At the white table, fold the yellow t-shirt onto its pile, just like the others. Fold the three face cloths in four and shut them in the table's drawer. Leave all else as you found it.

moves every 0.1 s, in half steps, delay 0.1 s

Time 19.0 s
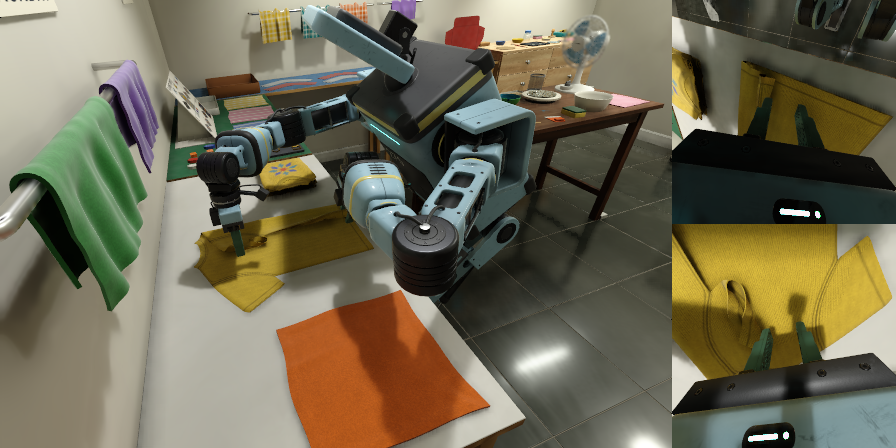C535 R432635420504599488534487407034e458584498 L499632453483587546529549418033e529586353

R511470507504500501500 L504478474483500494500
R514466512505500503500 L504478476485500494500
R515464514505500503500 L503478478487500495503e495468505
R517464516506500501500 L502480482487500495500e493466504
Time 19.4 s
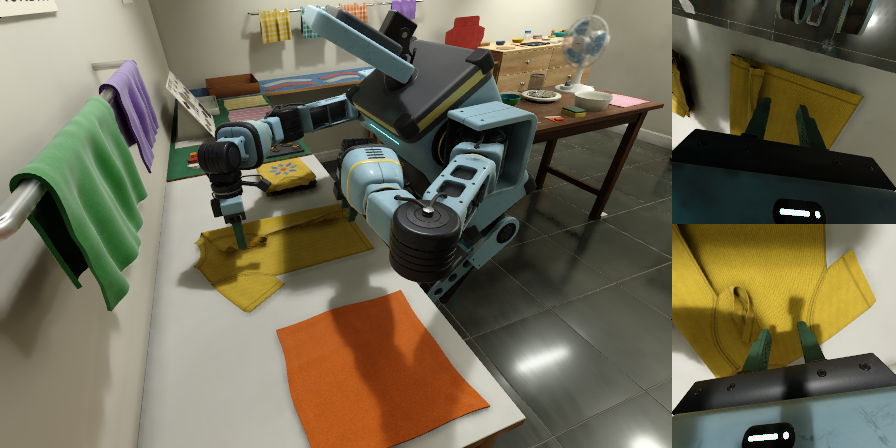C535 R435629420504599488534487407038e457581500 L500627447487593535531538413036e528580353

R519464517504500501503e491478512 L502480484489500495500
R516464518504500501500e491476519 L502480484489500495500
R516466518 L501480486491502496500
R510480511 L500488492
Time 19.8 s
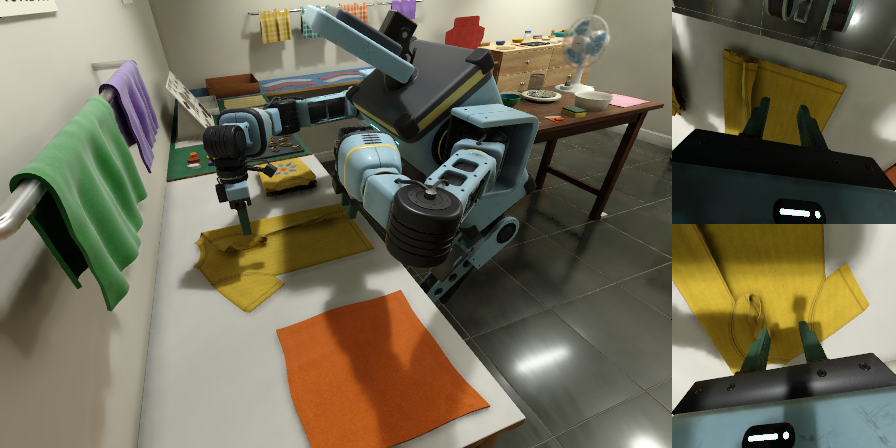C535 R439621424503600491534490406041e455577503 L500622443490596527533529410039e527573354

R503494503502500499500 L499496496498500500505
R500500500
L500502500498500500497
hold
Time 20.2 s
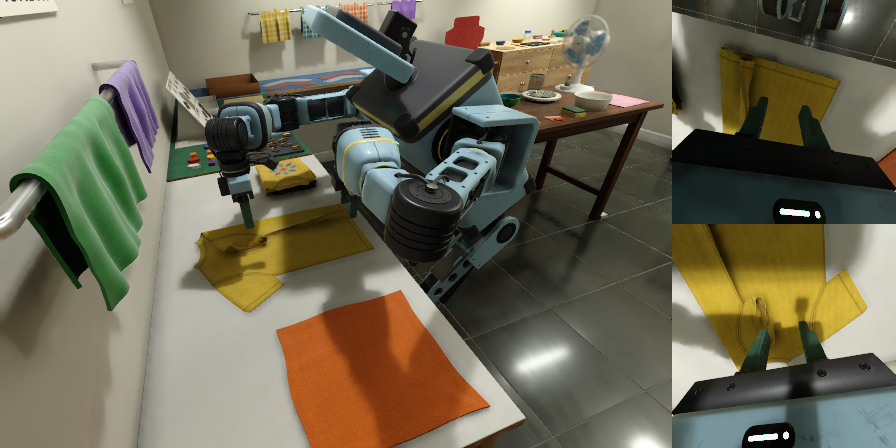C535 R440618425503600492534492406041e455575504 L500621442491596525532526409044e527572354

R500500500 L500500502500500500500
hold
hold
hold
R490502508500500502496 L494500515498500500496
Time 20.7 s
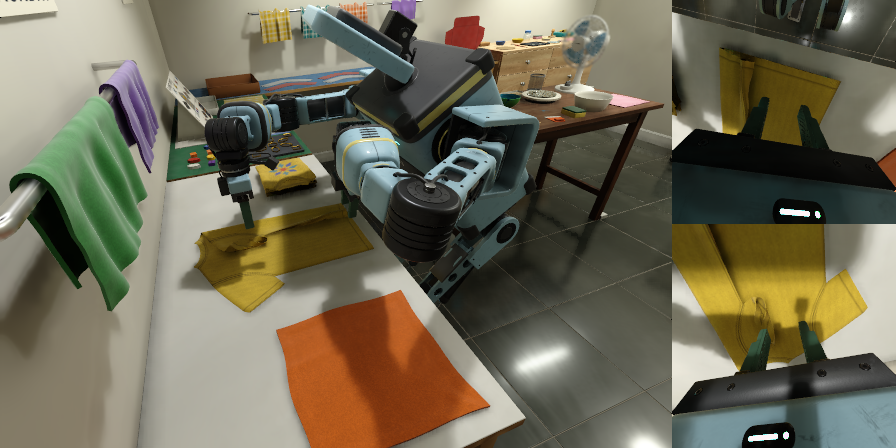C535 R440618425504600492534492406041e455575504 L500621442491597525532526409041e527572354

R482506514500500502492 L491502529494500499493
R477510519 L489504538492500498500
R475510519500500500495 L489504538493500496495
R475512519 L488506540491500496500
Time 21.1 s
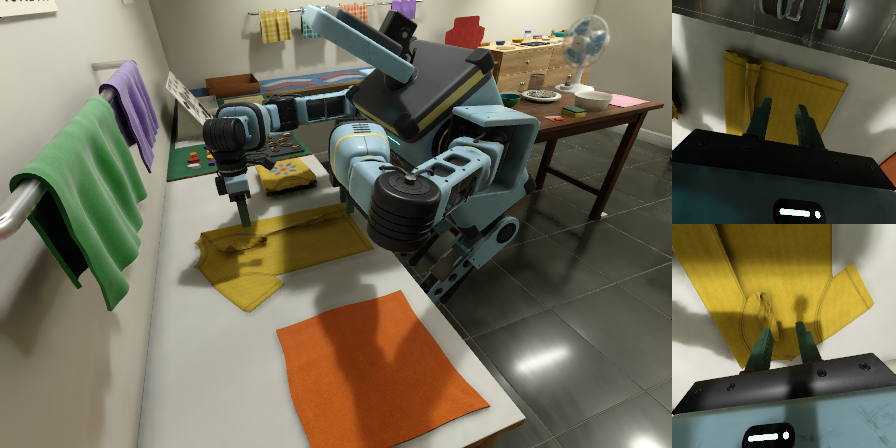C535 R436620428503600492534492406028e454577507 L499622448492598521533522408029e516570362

R475514519500500500494 L488508542491500496495
R474518521 L487510544490500498500
R474518523500500500494 L487512544488498497495
R476522523 L487516544489498495500
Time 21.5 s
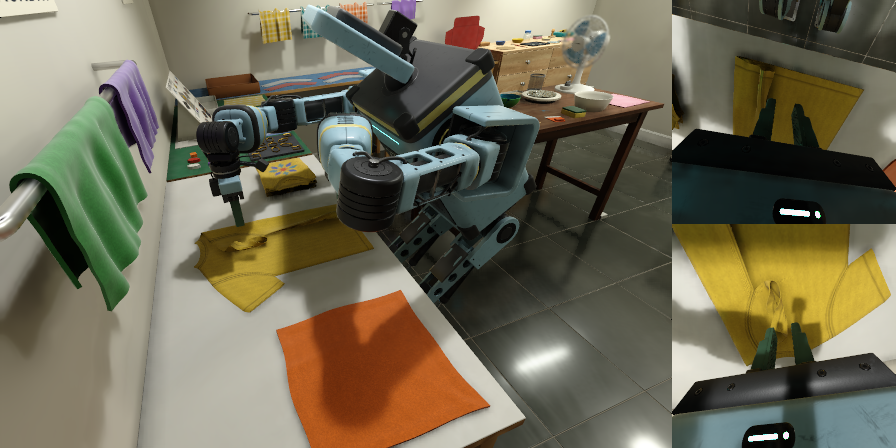C535 R431623432503600492534492406022e452578510 L496623456495599514533515407024e508569372

R478524522500500500494 L487518544489500495495
R480526522 L488518542489500495500
R485526521 L490520541488500497495
R485530521 L491522539488500497500e471498559
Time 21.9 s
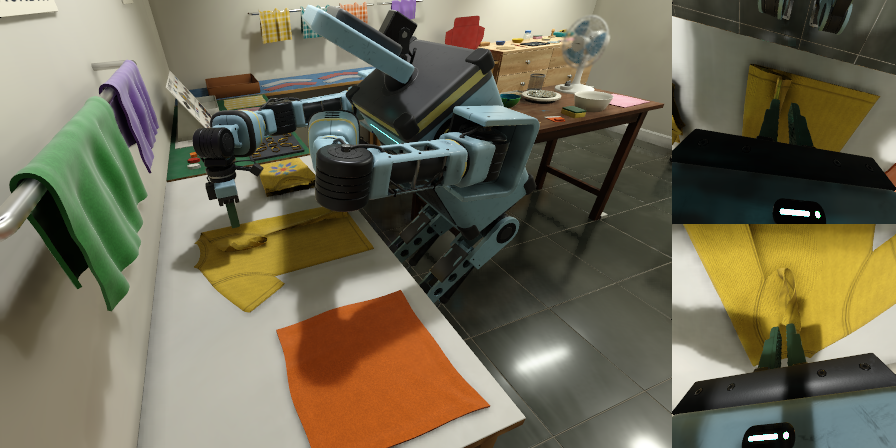C535 R426628437503600492534492406009e450582515 L493627467499600504534504406009e497568389

R487532520500500500497e494512523 L491524537491500496500e478500558
R489532518e495508521 L490528535491500496500
R490530514500502502495e496512517 L492532531492500498492
R494530509 L494534523492500498500
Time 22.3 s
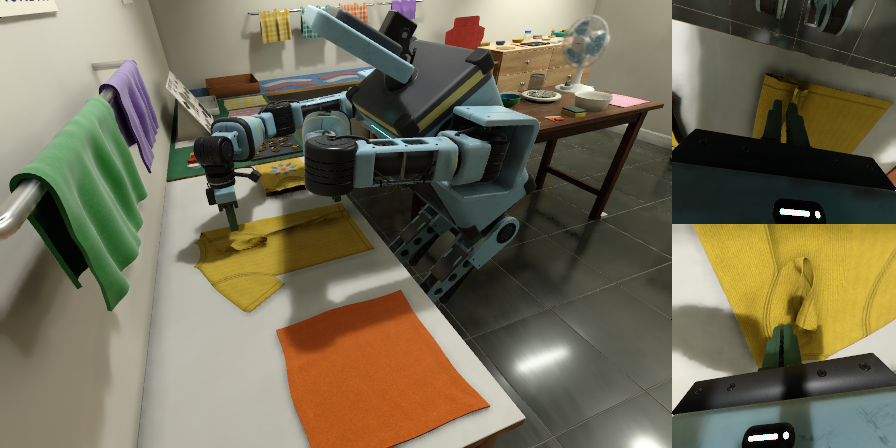C535 R424634441503600492534492406003e449584518 L492632474501600497534497406008e493569399

R497528505500500500500 L496532516495500497500
R500524498 L499532506496500499500
R502522492 L501528496498500500500
R506514485498500500500 L505518489
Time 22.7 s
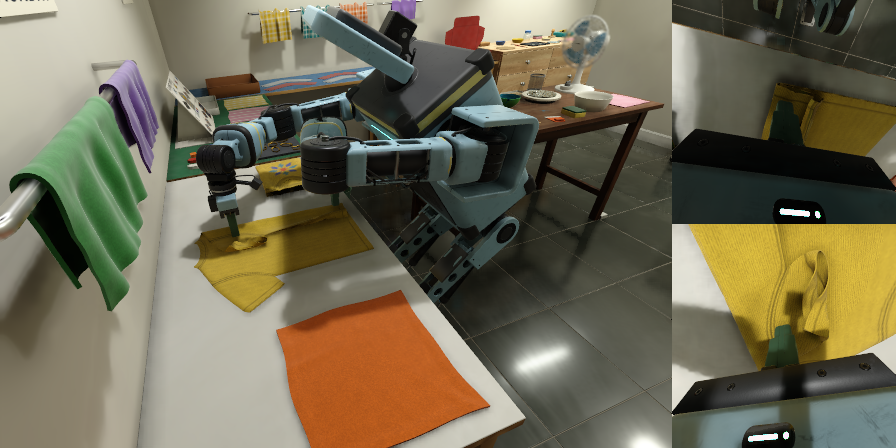C535 R423640442502600492534492406000e449587519 L491640477503600492534492406000e491572405

R507506481496500499500 L505506487
R507500479494500499500 L506500485
R510500478 L506500485
R510500478496500499500 L505500487
